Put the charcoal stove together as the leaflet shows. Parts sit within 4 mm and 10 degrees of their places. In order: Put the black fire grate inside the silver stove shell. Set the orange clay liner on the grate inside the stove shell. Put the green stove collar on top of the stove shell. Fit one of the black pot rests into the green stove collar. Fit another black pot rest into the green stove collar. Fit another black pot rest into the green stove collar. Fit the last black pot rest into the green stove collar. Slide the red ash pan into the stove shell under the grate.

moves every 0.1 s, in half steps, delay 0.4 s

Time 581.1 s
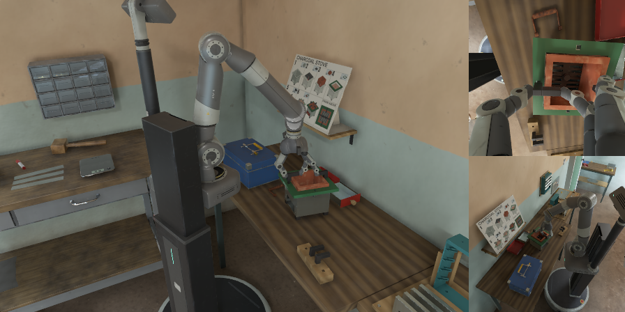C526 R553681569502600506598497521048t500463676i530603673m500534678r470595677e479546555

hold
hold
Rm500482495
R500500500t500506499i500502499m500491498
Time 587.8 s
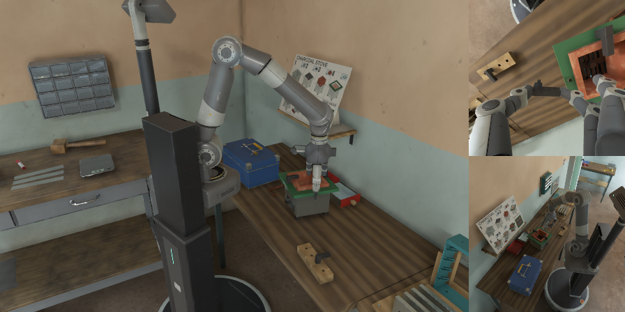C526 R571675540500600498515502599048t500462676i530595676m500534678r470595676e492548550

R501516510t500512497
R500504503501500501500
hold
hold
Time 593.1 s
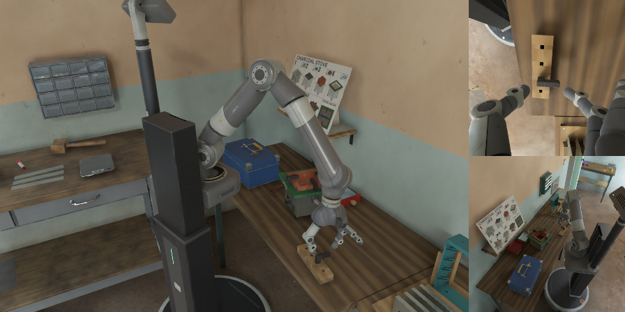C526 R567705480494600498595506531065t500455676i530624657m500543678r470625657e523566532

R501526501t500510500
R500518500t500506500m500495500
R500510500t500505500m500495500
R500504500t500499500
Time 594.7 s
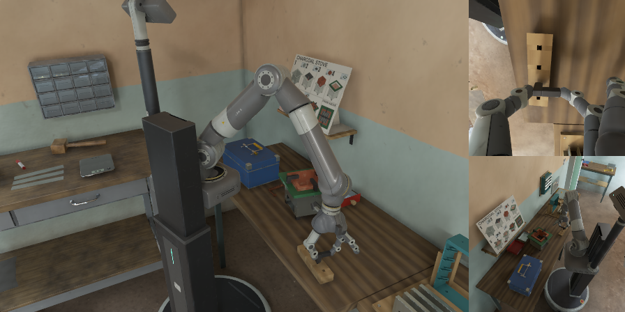C526 R568712481493600497595507532048t500463675i530613667m500534677r470613666e527570531

R499432586501536499500i500495502m500476493r500495503
R498434605500544500500t500516496i500496502r500495502
R498438613500548500500i500497501m500477493r500495502
R498440616500548500500t500515496i500496502r500497501
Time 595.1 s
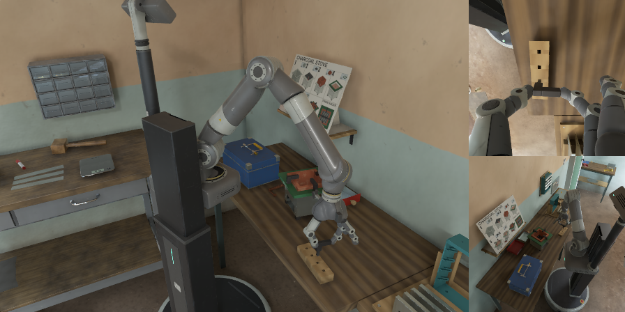C526 R568700485494600498597506525048t500463675i530605672m500534678r470605672e522564535

R498440616503550500500r500496502
R500442617503550500500t500515497i500496502
R500444617500550500500
R500446617500550500500
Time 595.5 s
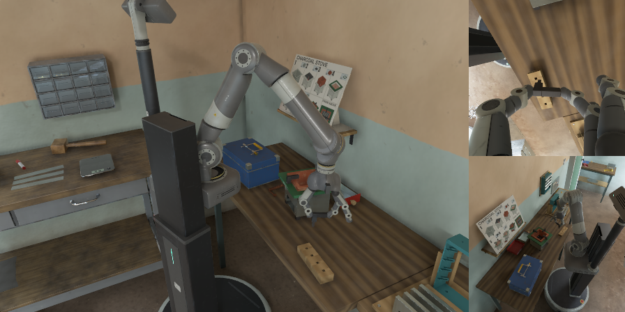C526 R568686508495600499600505492048t500463675i530600674m500534678r470598675e509555548

R497450620501550499500
R497454620501550499500i500499500m500478494
R497462623500550500500t500514496m500479494
R497470626500552500500
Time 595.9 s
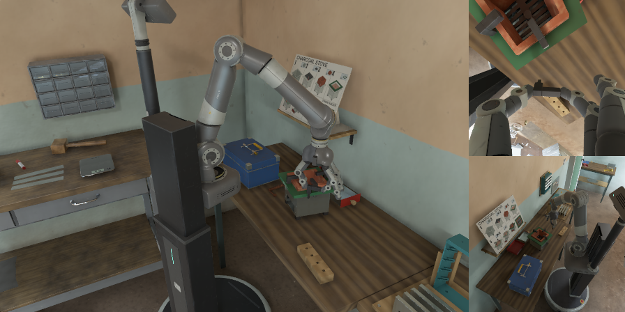C526 R568673534497600501589503455048t500463676i530596676m500534678r470595676e493549556

R495488627500554500500t500514497
R495508622499556499500
R497536603499554499500
R499556578499546499500
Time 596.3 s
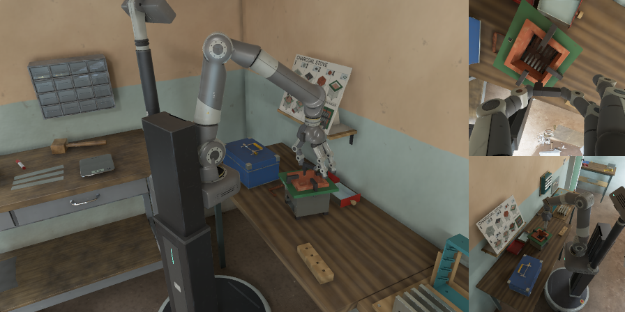C526 R567664561498600501566502425048t500463676i530595676m500534678r470595676e483546557

R500554542500530500500
R500540517501514499500
R500520503
hold
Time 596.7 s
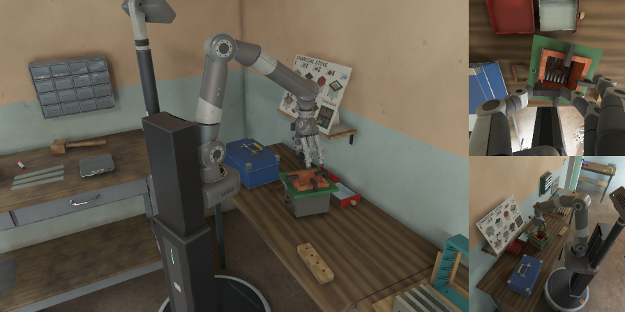C526 R566668586499600499530500405048t500463676i530595676m500534678r470595677e484547563

hold
hold
hold
R499500499
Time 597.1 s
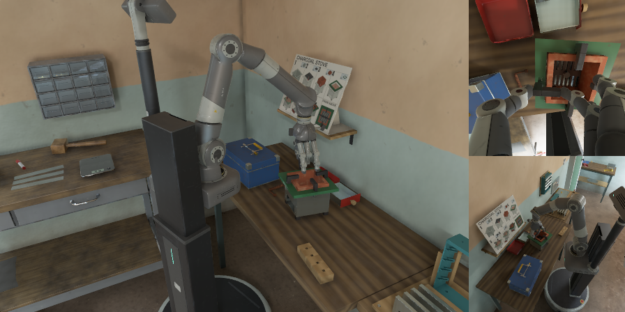C526 R566676590500600499521499402048t500463676i530595676m500534678r470595677e489549569

hold
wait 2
R501502499
R501506499499500501500
R501508499
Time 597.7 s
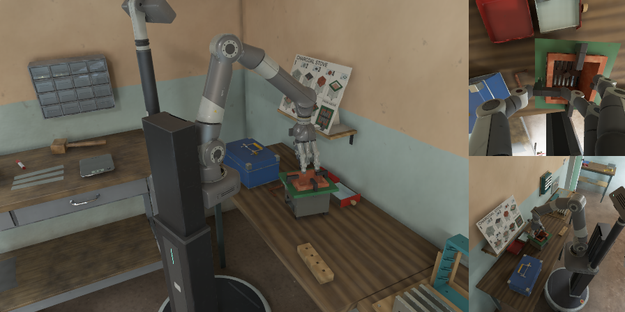C526 R566676590500600500521500402048t500463676i530595676m500534678r470595677e489549569

R500510500
R500510500
R500510500
R500510500
R499512499
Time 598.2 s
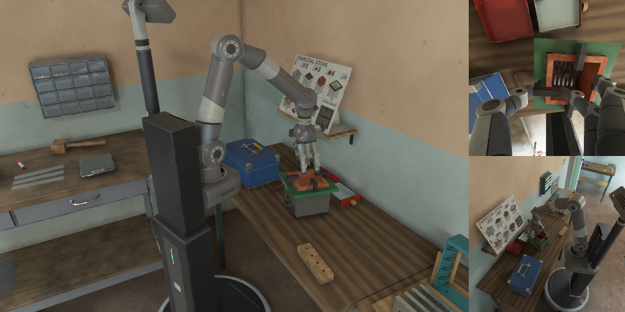C526 R566677589499600499521499402048t500463676i530595676m500534678r470595677e490549570

R499512499
R500510497
R501510499
R501510499
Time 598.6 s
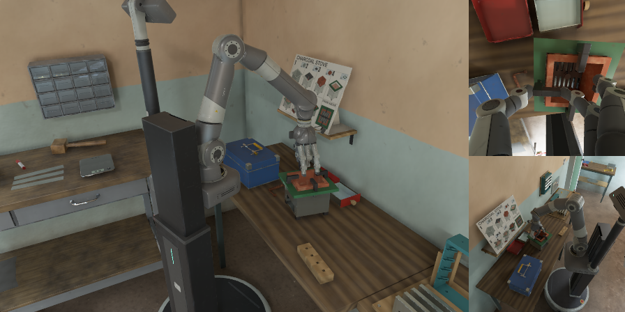C526 R566679590499600499521499402048t500463676i530595676m500534678r470595677e491550571

R500510497
R499510499
R500508500
R501504499
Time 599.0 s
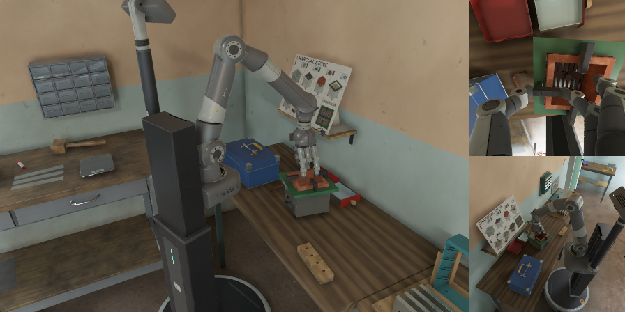C526 R566682590499600499521500402048t500463676i530595676m500534678r470595677e492550572

hold
hold
Rt500510497m500485496
R501500499t500504499m500495499
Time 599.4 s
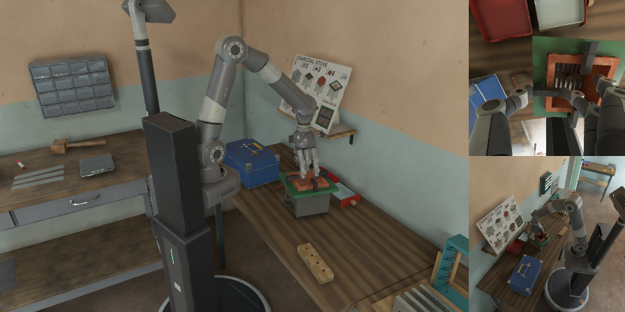C526 R566684590499600499521500402048t500463676i530595676m500534678r470595677e493551572

Rt500499500m500501500
R500496500t500498500m500502500
R499478499t500497500m500503500
R503460497t500499500m500501500
R517452489t500497500m500503500
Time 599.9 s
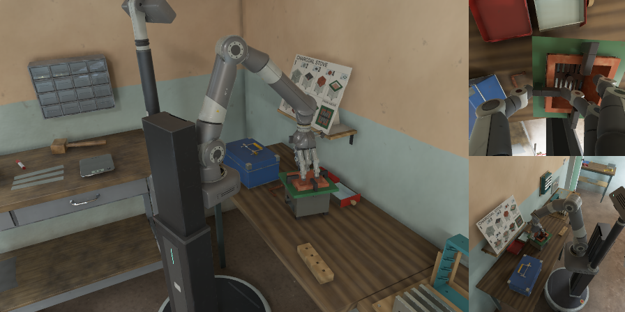C526 R566684590499600499521500402049t500462676i530595676m500534678r470595677e493551573

R537454474501504501500i500515492m500503500r500515492
R569466453501508501500i500517491r500520488
R596480434501512501500i500517490r500521487
R611496430503514500500i500516489r500516489
